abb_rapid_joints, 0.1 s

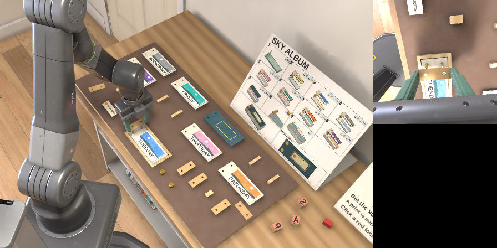R joints 11 35 114 0 31 124, 392 -130 75, 0 0 -100, 71 -71 0, 58. Torso joints 473. Base. Camera -429 -420 1208, 59 9 -80, 15 -99 0
MoveAbsJ [10.9,35.2,113.9,0.1,30.6,124.0], vmax, fine, tool0;
g_MoveTo 57.5;
Set_torso [472.8];
Set_base [0.0,0.0,0.0];

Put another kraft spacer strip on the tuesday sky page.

MoveAbsJ [10.3,36.2,113.6,0.2,29.9,124.4], vmax, fine, tool0;
g_MoveTo 51.6;
Set_base [0.1,0.0,0.0];
